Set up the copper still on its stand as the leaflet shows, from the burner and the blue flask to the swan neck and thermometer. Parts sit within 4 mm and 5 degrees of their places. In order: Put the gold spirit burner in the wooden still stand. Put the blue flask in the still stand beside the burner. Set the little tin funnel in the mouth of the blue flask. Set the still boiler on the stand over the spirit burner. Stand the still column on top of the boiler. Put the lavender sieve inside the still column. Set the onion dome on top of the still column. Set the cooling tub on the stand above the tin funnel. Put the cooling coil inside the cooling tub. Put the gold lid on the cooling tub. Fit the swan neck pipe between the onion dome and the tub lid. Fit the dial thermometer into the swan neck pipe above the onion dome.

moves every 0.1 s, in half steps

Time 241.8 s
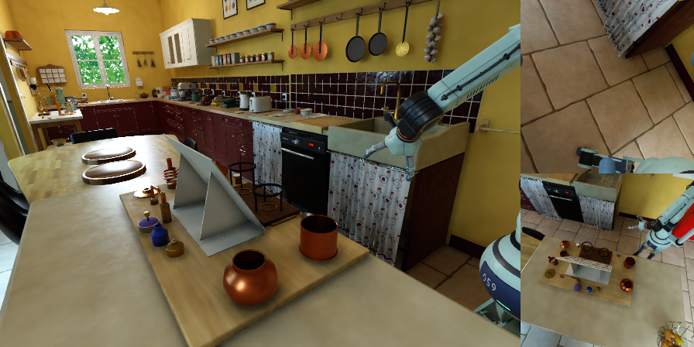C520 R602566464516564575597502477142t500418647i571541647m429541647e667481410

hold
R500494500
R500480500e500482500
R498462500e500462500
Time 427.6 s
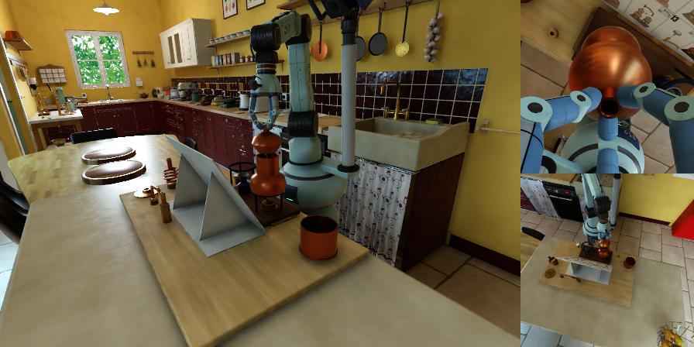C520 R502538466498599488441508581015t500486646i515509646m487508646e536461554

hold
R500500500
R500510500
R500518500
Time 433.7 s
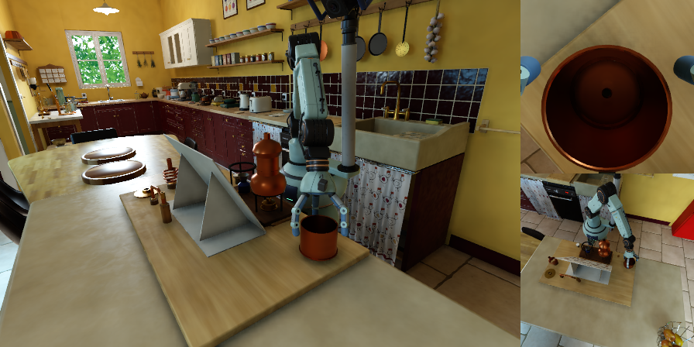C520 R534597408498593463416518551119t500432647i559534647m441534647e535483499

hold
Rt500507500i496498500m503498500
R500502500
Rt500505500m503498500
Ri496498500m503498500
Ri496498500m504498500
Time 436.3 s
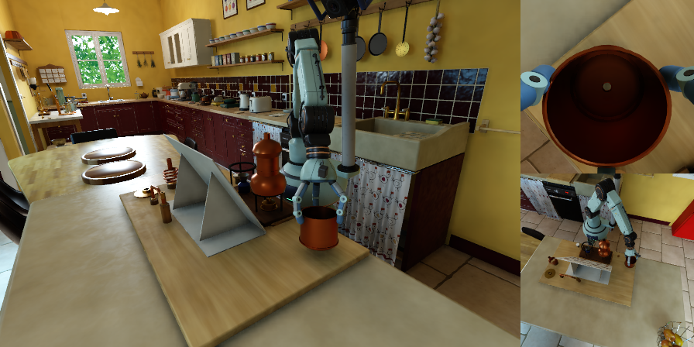C520 R534588408498593463416518551091t500446647i546527647m453526647e535480503

Ri478485496m521491497
hold
R502494500
R500478500500502500500
R498458501500506500500
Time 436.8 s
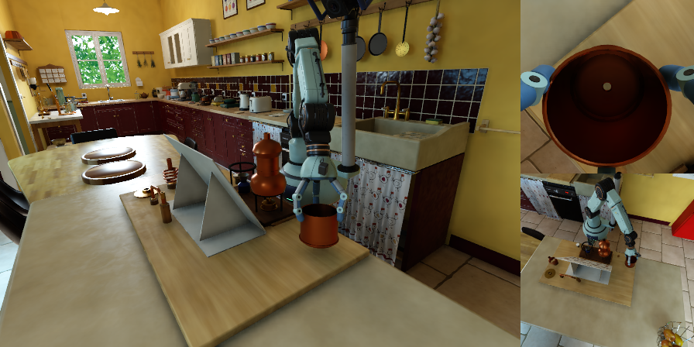C520 R534585408497593464417518553091t500446647i546527647m453526647e535480504

R490438506500508500500
R482424508500510500500i478485496m521492497
R464416512502512499500
R449418516502514499500
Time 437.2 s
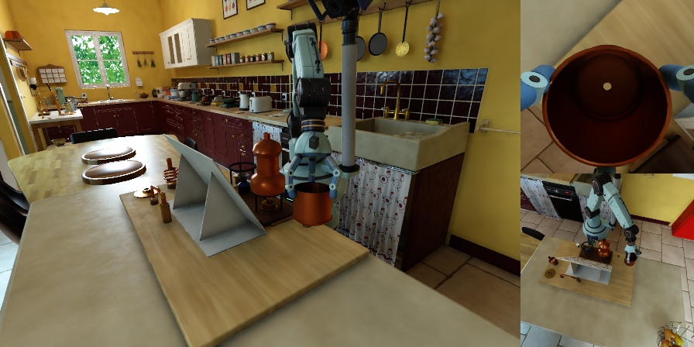C520 R528569410495593465422518559091t500446647i547526647m454526647e535475511

R433428520502514500500
R423436526502514500500
R418444531502514500500
R419448535502514500500
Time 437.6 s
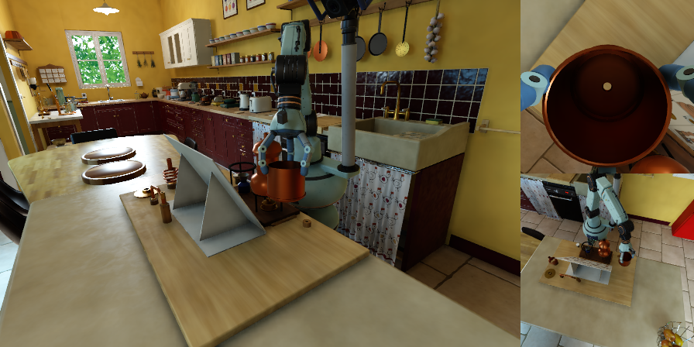C520 R511556416492594467428518567091t500446647i547526647m454527647e531471519

R418448539502514500500
R423450543502512500500
R426450547502512500500
R427450552502514500500
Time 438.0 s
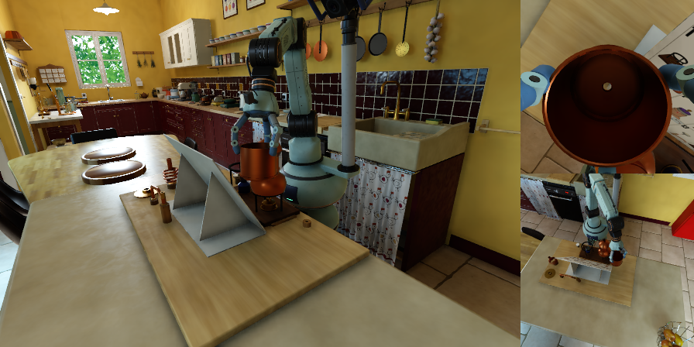C520 R494545426489594469435517574091t500446647i547526647m454527647e528469526

R428450558502514500500
R435452562502514500500
R446456573502514500500
R459460582502514499500
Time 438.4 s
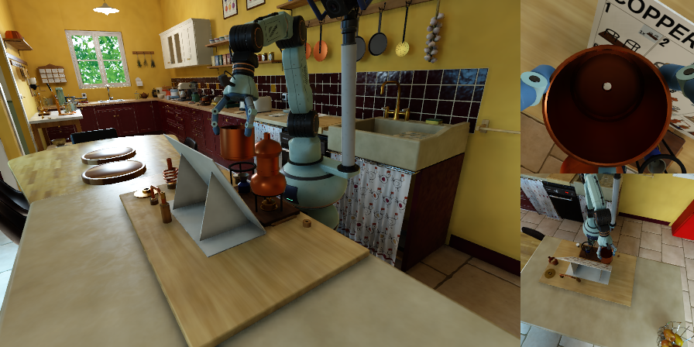C520 R481536441486595471443517581091t500446647i547526647m454527647e527465536

R469466591502514499500
R478472596502514500500
R487476600502514500500
R495480602502514499500
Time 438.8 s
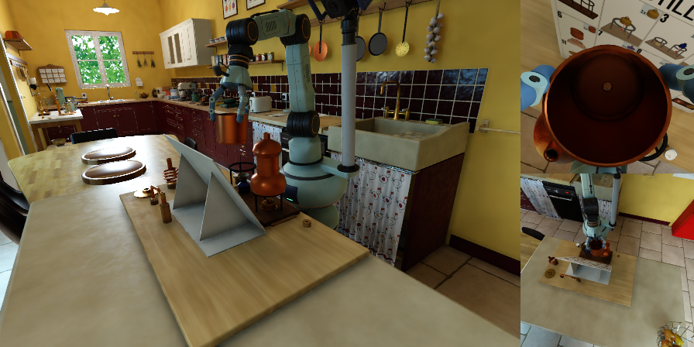C520 R476530462484595473452516586091t500446647i547526647m454527647e533462550

R501486603504514499500
R505492602504514499500
R507504603502514499500
R507518597502514499500
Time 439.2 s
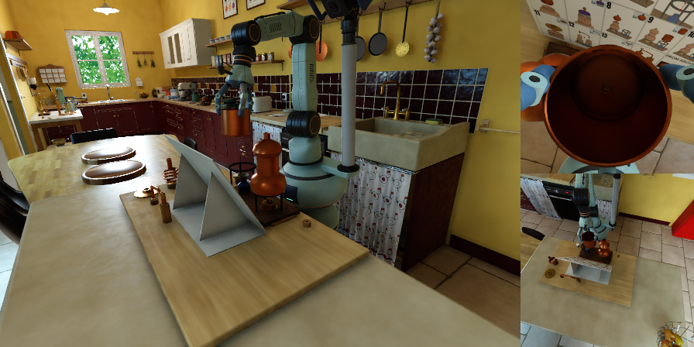C520 R477530484483595476462516591091t500446647i547526647m454527647e543461564

R506540590502514499500
R505560578502514499500
R504576557504512499500
R503582536504512501500
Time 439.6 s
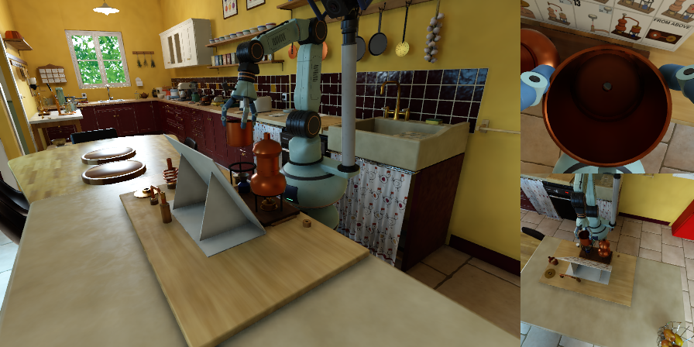C520 R478545499481596479471515595091t500446647i547526647m454527647e552462570

R501576521502512500500
R501564513500510498500
R500550506500506498500t501515499i478486497m520493498
R501536502502504500500
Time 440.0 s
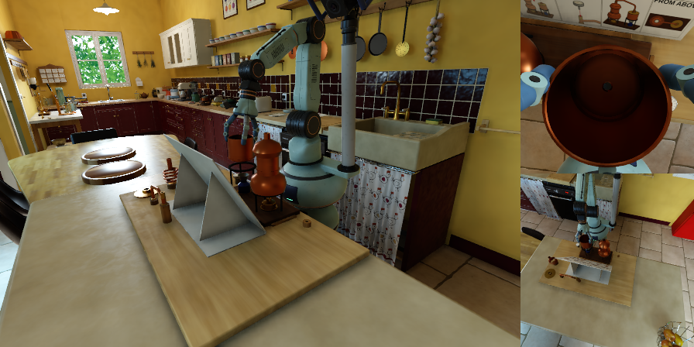C520 R478558501481596481477514596091t500446647i547526647m454527647e549461567

R502518500
R502504500500502500500
Rt501514499i477485496m519491498
hold
R500498500
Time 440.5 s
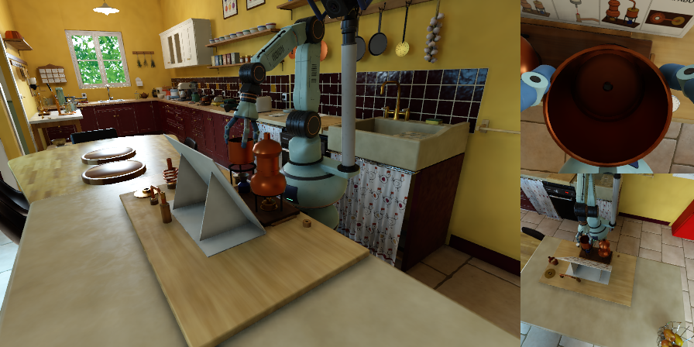C520 R478560501480596482478514597091t500447647i547527647m454527647e549461566

R498508501
R499520504
R499520504
R500514502
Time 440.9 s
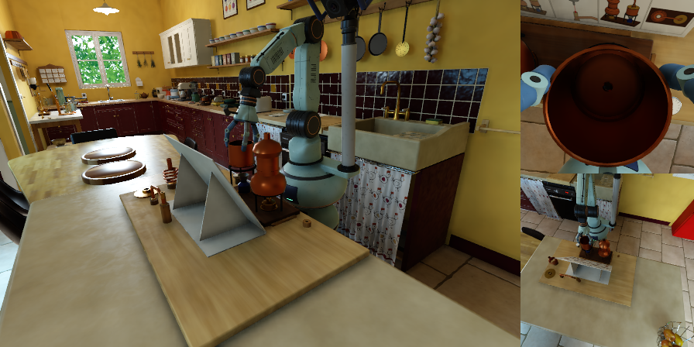C520 R478563502480596482478514597091t500447647i547527647m454527647e547461565

R500510500
R500510500
R502510500
R501508502
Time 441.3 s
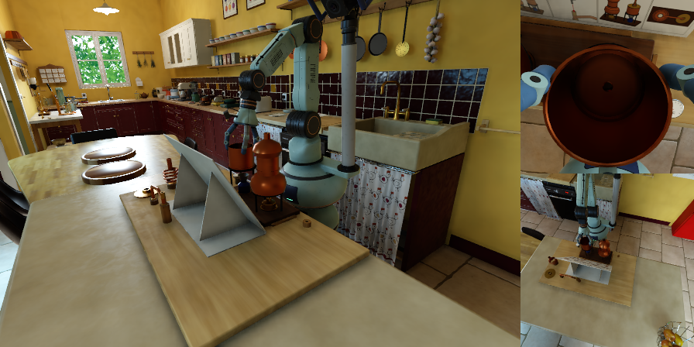C520 R478566502480596482478514597091t500447647i547527647m454527647e546461564

R500504500
Rt501514499i476486496m518492498
hold
Rt501514499
R500502500t501510499i482490498m513494499
Rt500503500i494496500m505498500
Rt500499500i501500500m499501500
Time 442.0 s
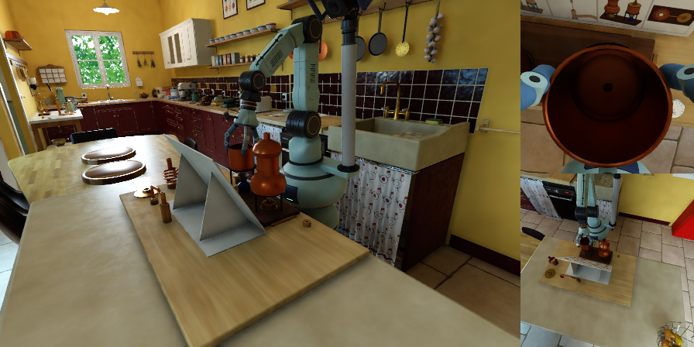C520 R478566502480596482478514597093t500445647i549527647m454528647e546461564

Rt500497500i503502500m497502500
Rt500495500i504502500m496503500
Rt500489500i509506500m490505500
Rt500492500i506505500m492504500
Ri504503500
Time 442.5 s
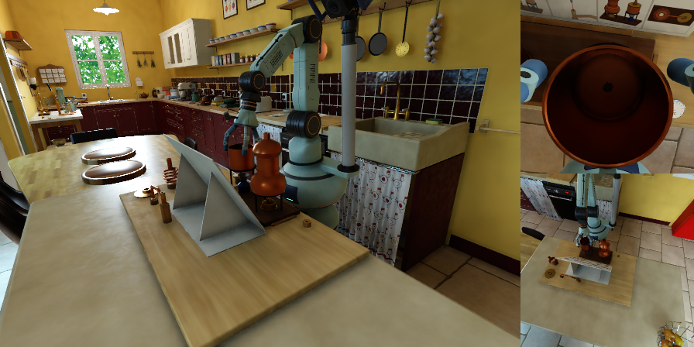C520 R478567502480596482478514597112t500436647i556532647m445532647e546461564

hold
hold
hold
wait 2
R500482500
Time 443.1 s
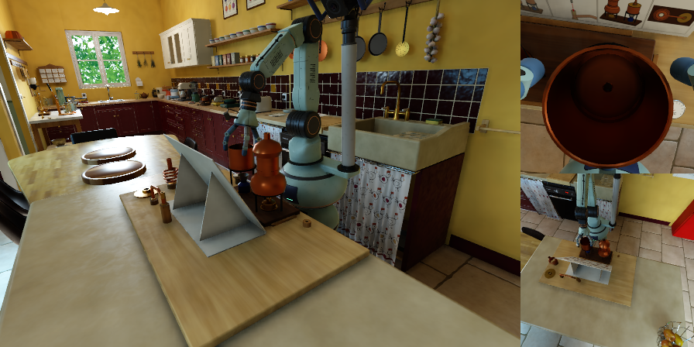C520 R478566502480596482478514597114t500435647i556532647m444533647e546461564

R500460500
R501442502
R500434502500500498500t500507500i496498500m504497500
R496432501t500513500i491495500m509494500
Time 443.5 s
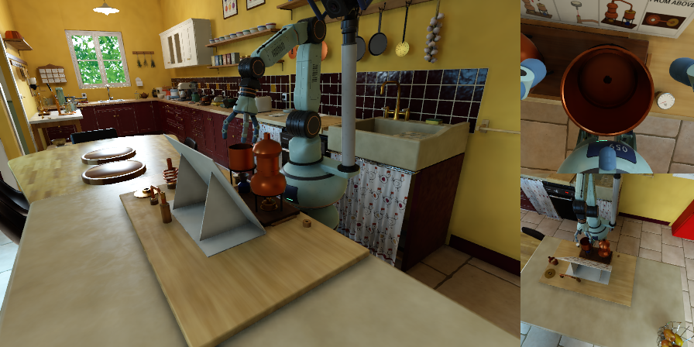C520 R478553502481596481478514597109t500439647i555531647m446532647e550461568

R486442505i490495500m510494500
R457470516i491495500m510494500
R427502527t500503500i490495500m510494500
R409520535500502500500t500503500i490494500m510494500
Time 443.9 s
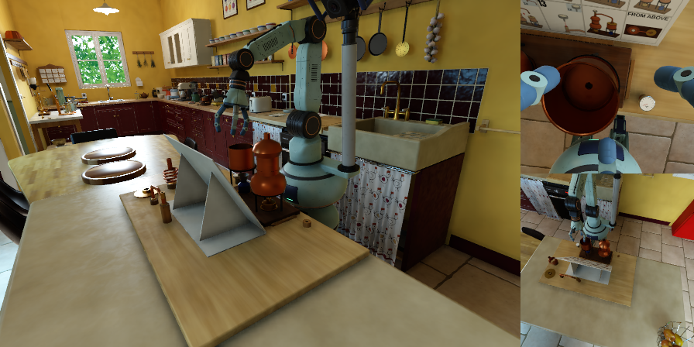C520 R467549506481596481478514597084t500448647i543525647m458524647e549461564

R406524536502506500500t500505500i490494500m510494500
R404526538502512500500t500507500i490494500m511494500
R404528536502518499500t500511500i489494500m511494500
R405528534504520499500t500512500i489494500m511494500
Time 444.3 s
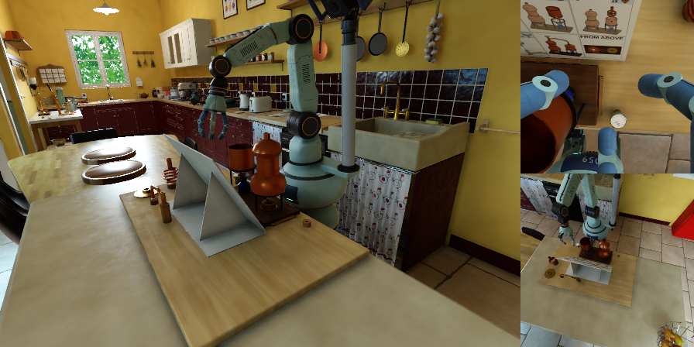C520 R446555515481597484488513598059t500458647i531518647m470517647e536461555

R403528531504522499500t500512500i494496500m505497500
R403528525502522499500t500513500i495497500m505497500
R401532523502520499500t500503499i495497499m505497499
R403534525502520499500t500507498i487493496m512493496
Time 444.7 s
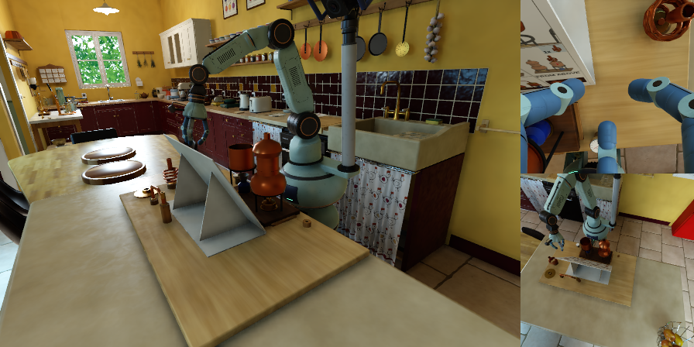C520 R425561520482598489503512599040t500469647i524514647m477513647e517465550

R406536528502520499500t500504499i496497499m504498499
R408536530502522499500t500510497i491495496m508495496
R414534530502520499500t500501501i505503502m494503502
R427532527502516499500
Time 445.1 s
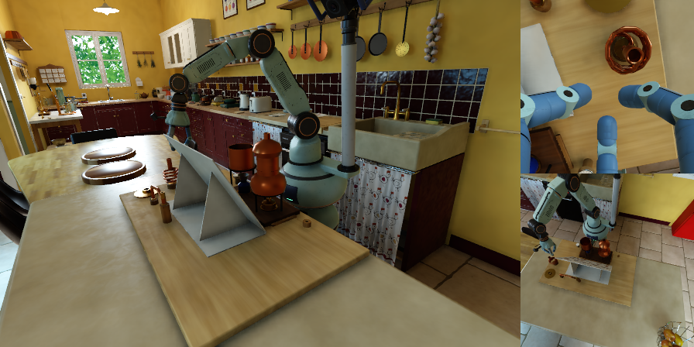C520 R406569527483598493518510598029t500476645i519511645m481511645e499473547

R438528524502514499500
R455524515502512500500m497502501
R468520511502508500500t500499500
R484510506
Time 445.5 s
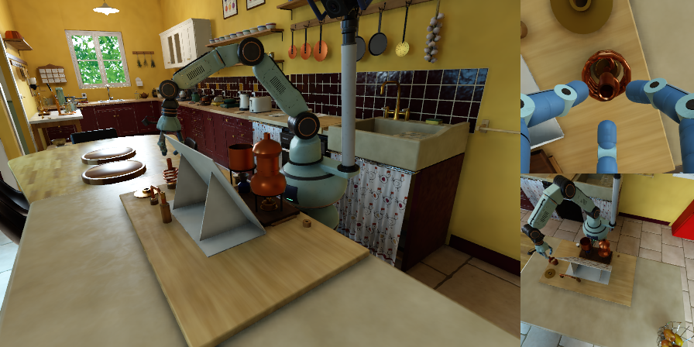C520 R397573531484599496526508596037t500473646i523513647m477513647e489480547

hold
hold
R500500498
R500502498
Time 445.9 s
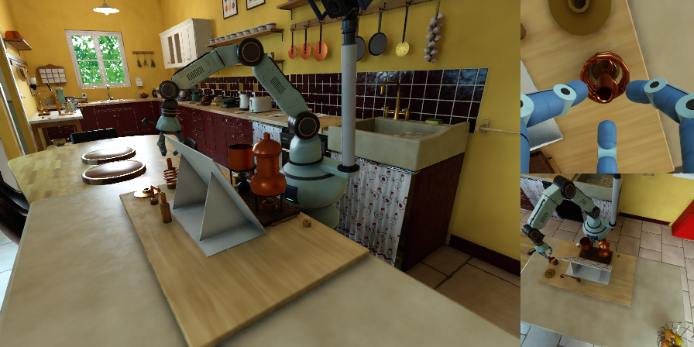C520 R397574531483599496526508596037t500473646i523513647m477513647e488480547

R501512496
R503524495
R503532497
R500532500
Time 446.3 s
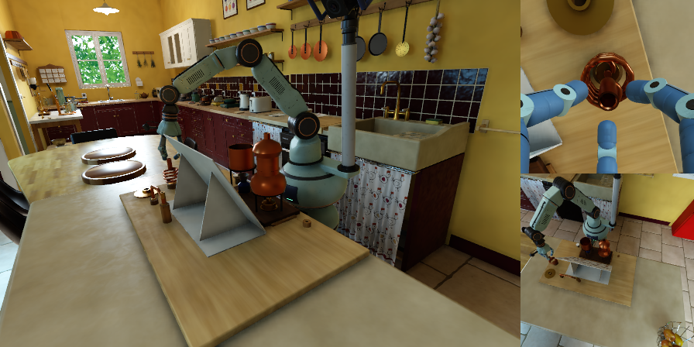C520 R397579530483599496525508596037t500473646i523513647m477513647e487481547

R500528500
R500522500
R500512500
hold
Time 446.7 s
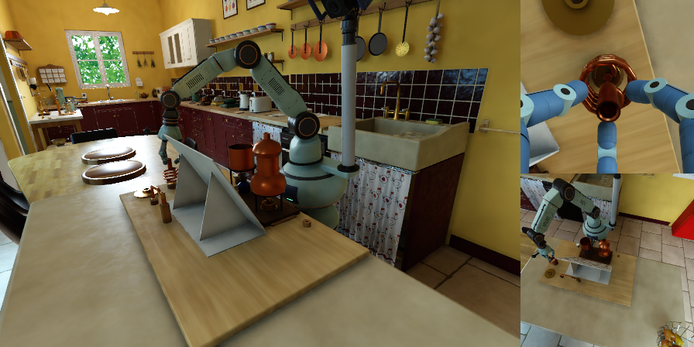C520 R397583530483599496525508596037t500473646i523513647m477513647e485482546

hold
Rt500505500i495497500m504498500
hold
Ri495497500m504498500
Rt500505500i495497500m505497500
